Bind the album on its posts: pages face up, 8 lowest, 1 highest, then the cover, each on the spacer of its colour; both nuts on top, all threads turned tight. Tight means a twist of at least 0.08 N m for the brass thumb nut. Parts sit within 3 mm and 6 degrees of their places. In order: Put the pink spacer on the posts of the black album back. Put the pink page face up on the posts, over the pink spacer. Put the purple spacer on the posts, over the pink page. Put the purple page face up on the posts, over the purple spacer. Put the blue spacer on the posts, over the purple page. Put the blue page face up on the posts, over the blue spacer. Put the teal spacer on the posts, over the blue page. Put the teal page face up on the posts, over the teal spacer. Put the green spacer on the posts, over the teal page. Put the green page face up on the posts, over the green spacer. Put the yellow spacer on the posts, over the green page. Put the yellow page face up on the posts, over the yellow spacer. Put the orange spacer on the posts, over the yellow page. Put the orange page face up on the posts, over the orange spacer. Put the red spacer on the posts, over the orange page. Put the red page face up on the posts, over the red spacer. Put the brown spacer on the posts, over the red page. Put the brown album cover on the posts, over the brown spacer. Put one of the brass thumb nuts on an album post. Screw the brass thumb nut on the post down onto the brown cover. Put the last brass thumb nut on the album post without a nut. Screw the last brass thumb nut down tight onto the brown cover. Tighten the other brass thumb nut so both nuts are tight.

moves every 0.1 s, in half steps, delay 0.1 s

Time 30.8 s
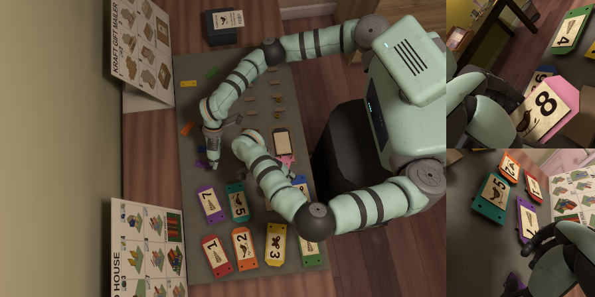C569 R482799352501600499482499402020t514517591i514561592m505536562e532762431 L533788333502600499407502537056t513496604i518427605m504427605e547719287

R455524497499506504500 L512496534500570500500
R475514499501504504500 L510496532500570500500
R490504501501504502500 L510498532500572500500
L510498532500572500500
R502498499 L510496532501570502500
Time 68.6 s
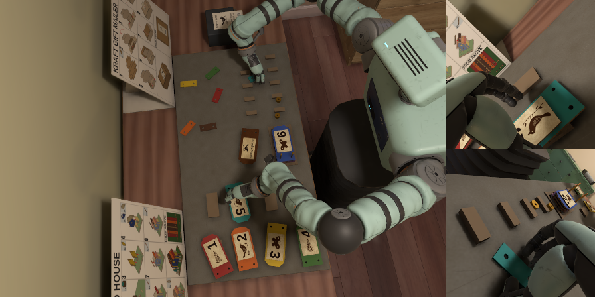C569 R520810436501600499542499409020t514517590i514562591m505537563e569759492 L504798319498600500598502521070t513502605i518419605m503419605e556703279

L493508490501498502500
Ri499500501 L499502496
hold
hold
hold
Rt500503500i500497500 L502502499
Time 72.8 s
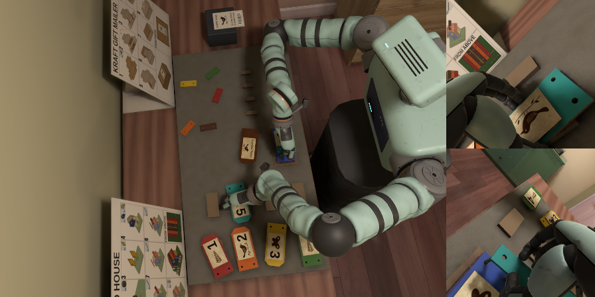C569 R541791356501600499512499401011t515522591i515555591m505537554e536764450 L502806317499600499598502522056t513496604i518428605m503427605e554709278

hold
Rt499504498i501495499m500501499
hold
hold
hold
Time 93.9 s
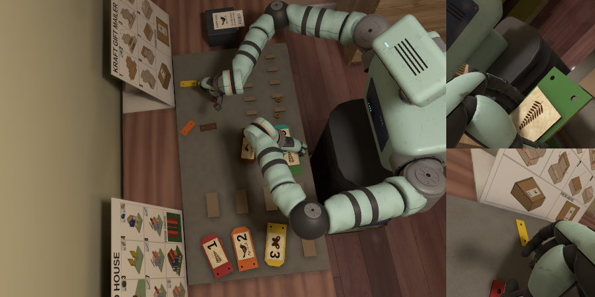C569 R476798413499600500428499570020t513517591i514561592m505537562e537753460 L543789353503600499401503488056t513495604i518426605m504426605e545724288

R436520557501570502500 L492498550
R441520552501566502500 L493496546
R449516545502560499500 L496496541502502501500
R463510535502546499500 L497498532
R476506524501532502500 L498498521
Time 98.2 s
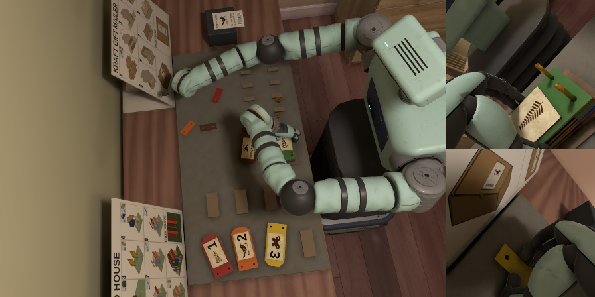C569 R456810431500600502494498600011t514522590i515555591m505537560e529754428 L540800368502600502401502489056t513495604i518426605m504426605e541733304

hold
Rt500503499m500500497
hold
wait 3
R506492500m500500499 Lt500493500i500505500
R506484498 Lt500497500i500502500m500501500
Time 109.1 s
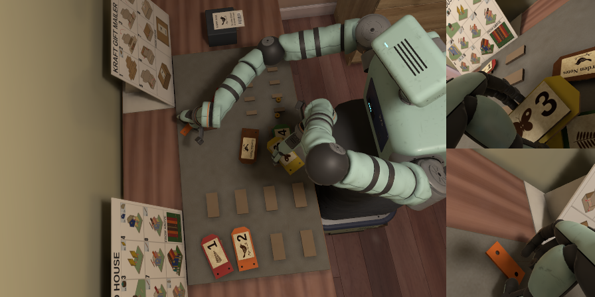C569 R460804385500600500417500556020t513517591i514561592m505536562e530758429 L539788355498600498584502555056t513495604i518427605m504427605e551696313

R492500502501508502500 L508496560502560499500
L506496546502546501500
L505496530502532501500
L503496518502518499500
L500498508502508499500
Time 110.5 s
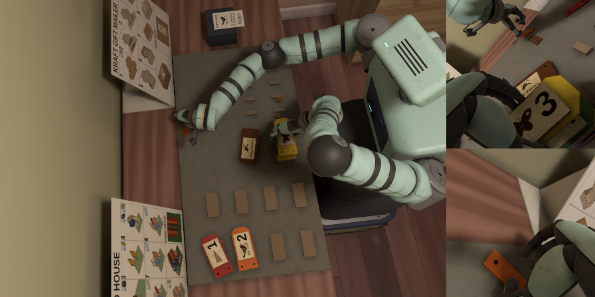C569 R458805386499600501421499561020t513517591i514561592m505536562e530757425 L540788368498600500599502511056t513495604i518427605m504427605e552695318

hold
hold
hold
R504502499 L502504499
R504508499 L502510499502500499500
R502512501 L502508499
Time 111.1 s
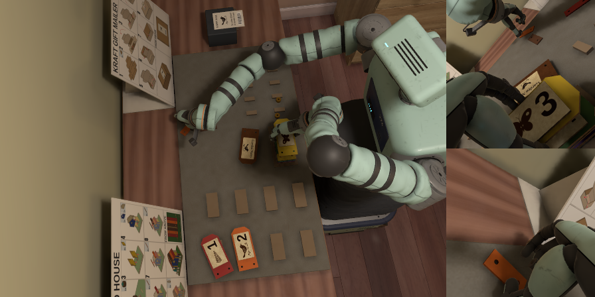C569 R458805385499600501421499561020t513517591i514561592m505536562e530757424 L541789368498600500599502511056t513495604i518427605m504427605e552696318

R502514501 L502504499
R502512499 L502504499
R504508499 L502504499
R504504501 L502504499
R504502501 L502502499
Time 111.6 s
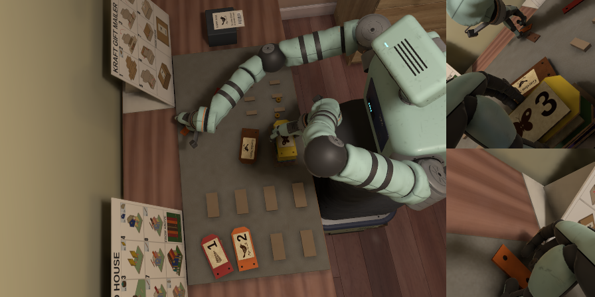C569 R458809385499600501421499561020t513517591i514561592m505536562e531759423 L540791368499600501599501511056t513495604i518427605m504427605e551697318

L502500499
hold
hold
Rt501503500i501497500 L502498499
Rt501505500i501495500 L502502499
L502506499
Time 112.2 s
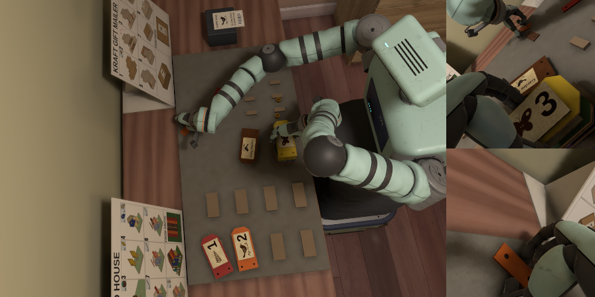C569 R458810386499600501421499561019t513517591i514561592m505536562e531760424 L540792368499600501599501511056t513495604i518427605m504427605e551698319

R502498499i500495500 L502510499
Rt500502500i500495500 L502514499
Rt500502500i500495500 L502516499
Rt501503500i501495500 L502514499
Rt500500499i500499499 L502510499
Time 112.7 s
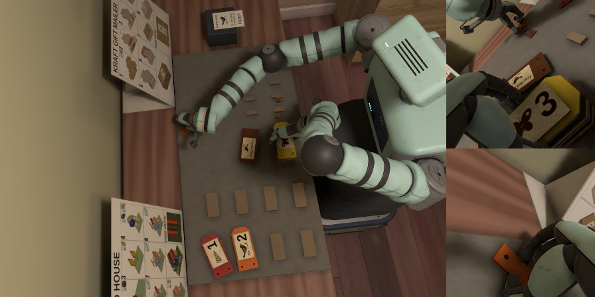C569 R458810386499600501421499561011t514521591i515554592m505536562e531760423 L540796368499600501599501511056t513495604i518427605m504427605e549701320

Rt500503498i500497498m500500498 L502506499
Rm500500497
Ri501496499 L502498499
Ri501495499m500500497
Rt501503499
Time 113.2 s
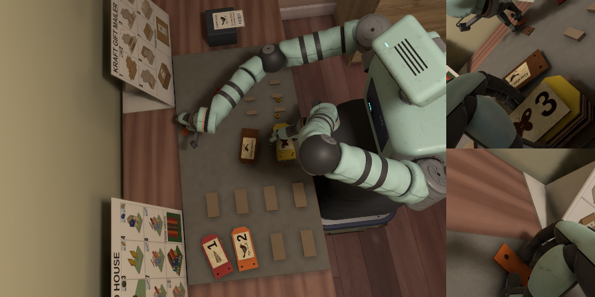C569 R458810385499600501421499561011t514522590i515555591m505536559e531760423 L540798368499600501599501511056t513495604i518427605m504427605e549702321

Rm500500497
Lt500493500i499505500m500502500
R504492499 Lt500498500i500502500m500501500
R504484499m500501498 Lt500501500i500499500m500499500
R504474499 Lt500501500i500498500
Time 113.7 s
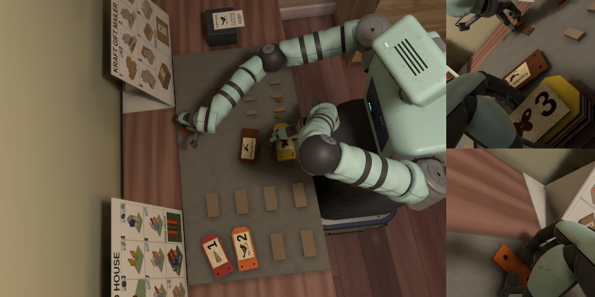C569 R458809385499600501421499561011t515522591i515554592m505537556e531759424 L540798368499600501599501511057t513496604i518427605m503426605e549702321

R506466500500498500500 Lt500502500i500498500m500498500
R516470497500492500500 L504490499t500502500i500497500m500497500
R527476492500482500500 L504480499t500505500i500494500m500494500
R540478486500470500500e501498544 L501464498
R554478479500458500500 L501450496
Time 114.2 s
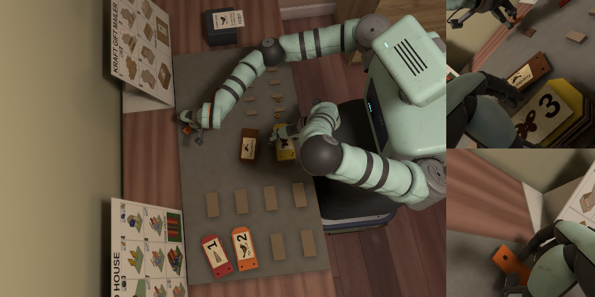C569 R462803384499600501415499553011t515522591i515554592m505538554e530758428 L541796368499600501599501511066t513500604i518421605m503421605e549701320

R570476474500446500500 L497452484
R581476471499438498500 L491464471
R585476470499436498500 L480480450500498500500
R585476470499434498500 L472494429498496501500
R584476468499434498500 L466498410498496501500
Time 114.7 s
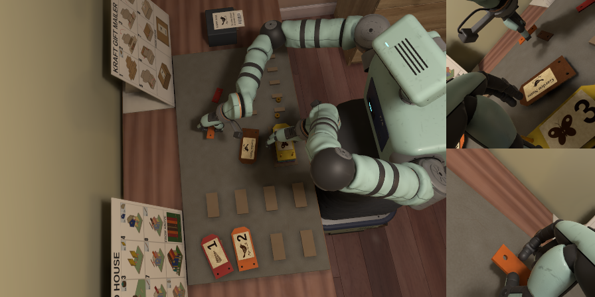C569 R481797377498600500400498501011t515522591i515554592m505538554e533759445 L537787360499600501599501512070t513502604i518419605m503419605e553693309

R584476468499434498500 L463498399
R584478468502432499500 L461498393500496500500
R584482468499432498500 L461498393498494501500
R584486468499434498500 L458500391
R585490470499434498500 L457504394499496502500
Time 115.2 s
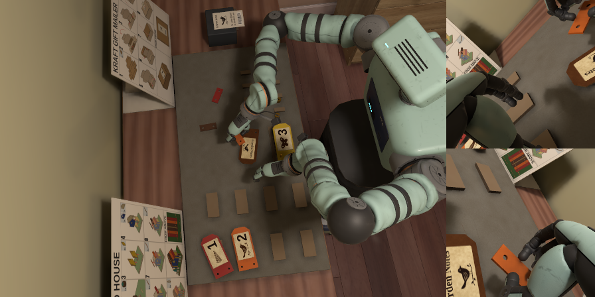C569 R504792368498600499419498442011t515522591i515554592m505538554e536759455 L526787331499600500599501515070t513502604i518419605m503419605e560694283

R584494468499432498500 L459512393
R584496468499432498500t499503498i501495497m500500499 L459520393498496501500e541546414
R584496468499434498500 L459526393498496501500e538562419
R582498468499434498500 L459532393499496502500e536564433
R575498471499438498500 L462532403499496502500e529550451
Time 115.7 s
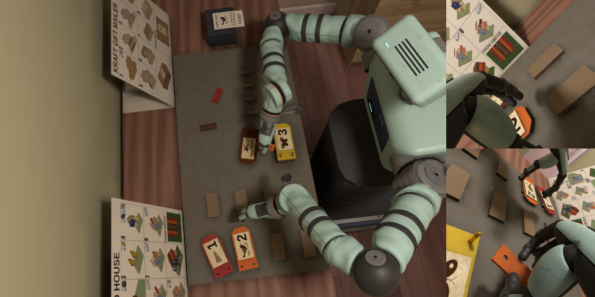C569 R527791360499600499468499405011t515522591i515554592m505538554e537761456 L514793302498600500598502518070t513502604i518419605m503419605e572704259

R570498474499446498500 L467528414498496501500e520538469
R555496481499458498500 L474520435e508524485
R538496488498470499500 L482514455501498502500e502514493
R523496493498482501500 L490506476501498502500
R512498498500492500500 L497502490
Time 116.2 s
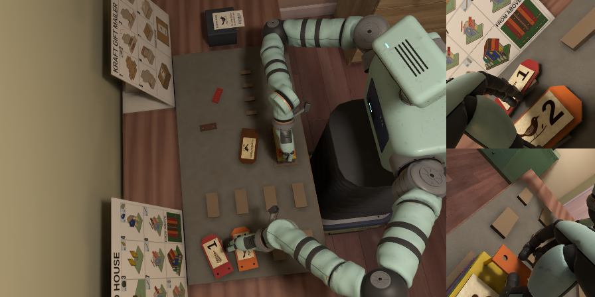C569 R541791354500600498508498400011t515522591i515554592m505538553e535762450 L506800282498600500598502521070t513502604i518419605m503419605e578713250

R504498501
hold
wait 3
L503496503
R501498504
L503496503
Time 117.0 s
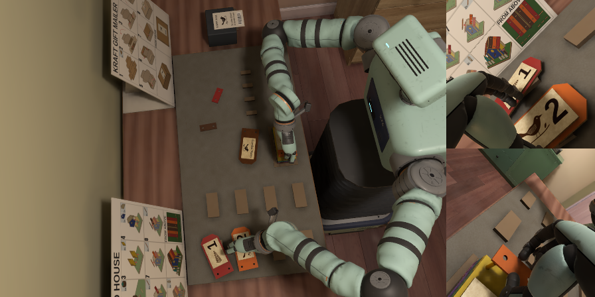C569 R542791354500600498510498401011t515522591i515554592m505538553e535762449 L506800282498600500598502521070t513502604i518419605m503419605e578713250

hold
hold
R502498501501498498500 L501502502
R502500501502498493500 L502508501
R502502501502500493500 L502512501
R502502501503500495500 L502512501
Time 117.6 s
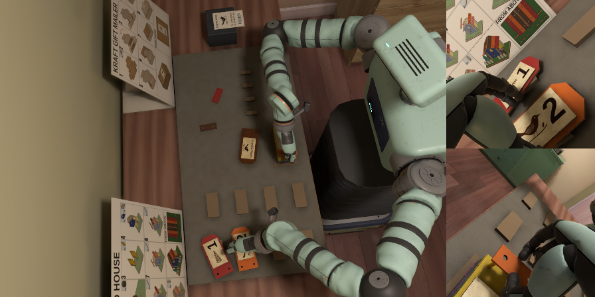C569 R542792354503600499511499401011t515522591i515554592m505538553e535762449 L506802282498600500598502521070t513502604i518419605m503419605e577714250

R502500501 L502512501
R502502501499500498500 L501508502
R503504503 L501506502
R503502503
R502502501 L502498501
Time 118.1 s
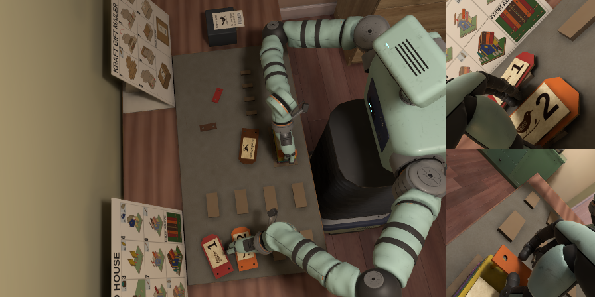C569 R542793354506600500511500401011t515522591i515554592m505538553e535763449 L506805282498600500598502521070t513502604i518419605m503419605e576716250

R502504501
hold
hold
hold
R501498502501500502500 Lt500493500i500506500m500505500
R501502502
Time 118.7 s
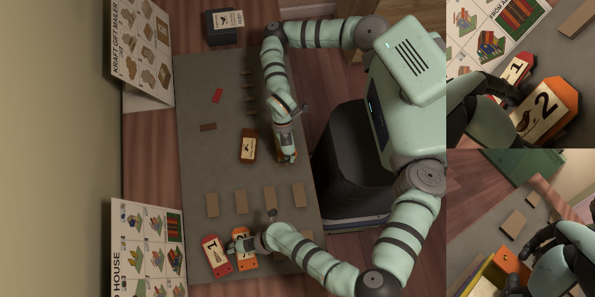C569 R542794354506600500511500401011t515522591i515554592m505538553e536764449 L506805282498600500598502521070t513502604i518420605m503419605e576716250

R502506501499500502500 L502498501500498500500t500494500i500506500m500505500
R502508501499500504500 Lt500494500i500506500m500505500
R502510501500500506500 Lt500494500i500506500m500505500
R502512501500500506500 Lt500499500i500501500m500505500
R502512501499500504500 Lt500495500i500503500m500501500
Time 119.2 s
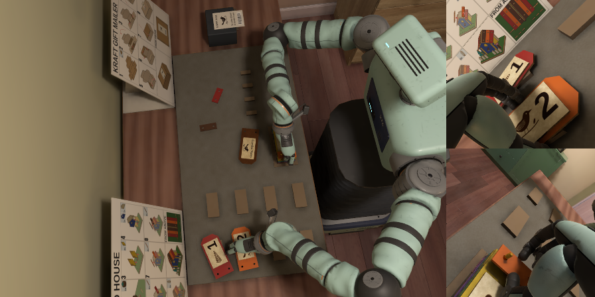C569 R542797354502600500511500401011t515522591i515554592m505538553e536765449 L506806282498600500598502522057t513496604i518427605m504426605e576716250

R502508501 Lt500490500i500505500m500501500
R502504501
Lt500490500i500506500m500503499
hold
R502498501 Lm500503500
hold
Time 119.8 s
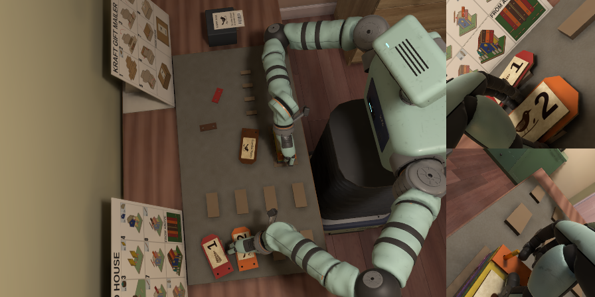C569 R542799354500600500511500401011t515522591i515554592m505538553e537767449 L506806282498600500598502522056t513495604i518427605m503426605e576716250

hold
Ri500495498
Rt500501499i500498499 L501490502
Rt500499500i501500500 L501482502
Ri500501500 L503474503
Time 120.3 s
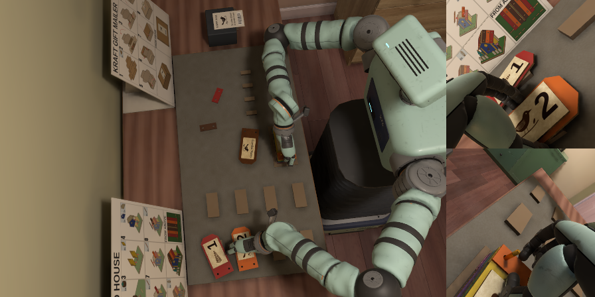C569 R542799354500600500511500401011t515522591i515554592m505538553e537767449 L506805282498600500598502522056t513495604i518427605m503426605e576716250

Rt500498500i500502500 L506468505
R502490501t499496500i499506500m500499502 L506470513
R502480501t499496500i499507500m500500505 L511476524
R501466502i499505500m500500505 L517478541500502500500
R501458502m500500505 L524478557
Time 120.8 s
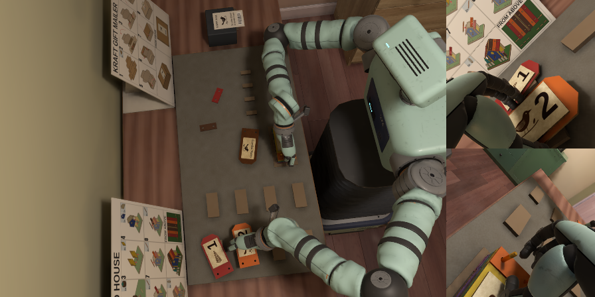C569 R542797354501600500511500401017t514518591i514559592m505537556e536766449 L507799285498600500598502522056t513495604i518427605m503426605e578712250

R498464507500504500500m500499504 L530474570500502500500
R491476513500510500500 L534474582500504500500
R479488525500522500500m500500502 L535474586e466476538
R466494540500536500500 L535476586499504498500
R451496559498552501500 L535478587
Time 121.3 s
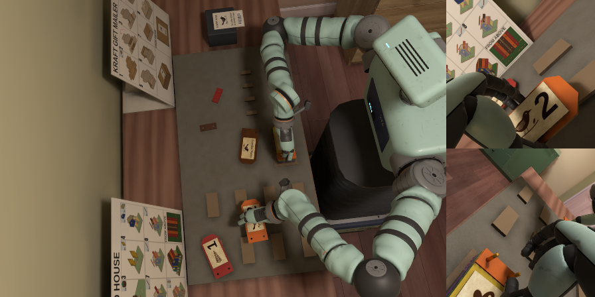C569 R540790357500600500502500400019t513517591i514562592m505536561e535760452 L514793304497600500598503520056t513495604i518427605m503426605e572707256

R438498571498564501500 L537480587500504500500
R430498580500570500500 L537484585500504500500
R425498584502576501500 L537490585
R423500584501578502500 L535494586500504500500t502490500
R421502585501578502500 L534496584
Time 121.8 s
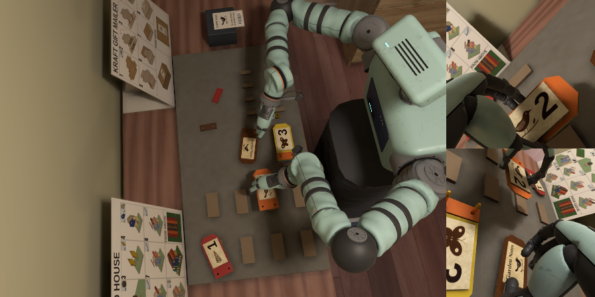C569 R522790376501600499444500417019t513517591i514562592m505537562e543755469 L524789327498600499599502517056t513495604i518427605m503426605e561703271

R423510584501578502500e520496525 L534496584502504499500
R423518584502578501500e513504515 L536498583502504499500
R423526584502578501500 L535498581
R425534582502578501500 L535498581500504500500
R431536576501572502500 L532498576t499491500
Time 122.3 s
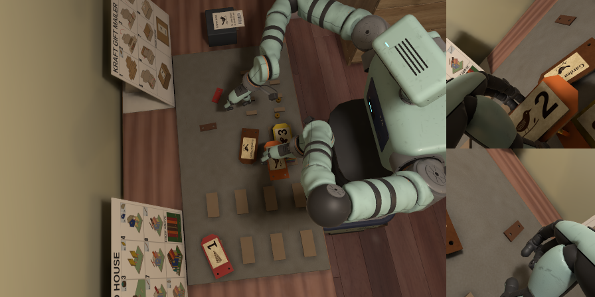C569 R500795400500600499403500476019t513517591i514562592m505537562e548754477 L533789351498600499599503514056t514495604i518427605m503426605e550702294

R439536567501564502500 L529498566502502499500
R453528552502550501500 L524496551502502499500
R467520535502536501500 L517496535
R483510518502520501500 L510496518500502500500
R494504506502508501500 L506498506
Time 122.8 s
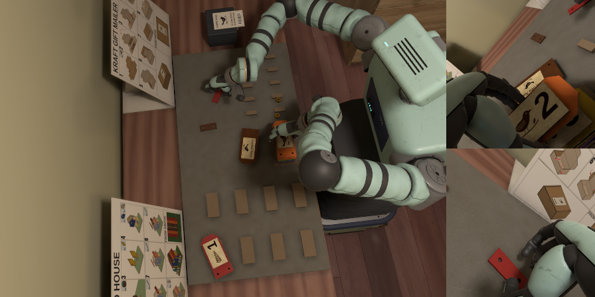C569 R485804417499600499405499530019t513517591i514562592m505537562e547757474 L540789368498600499599502512056t513495604i518427605m503426605e548702312

hold
hold
hold
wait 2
R503496495 L501498496
R503496495500502500500
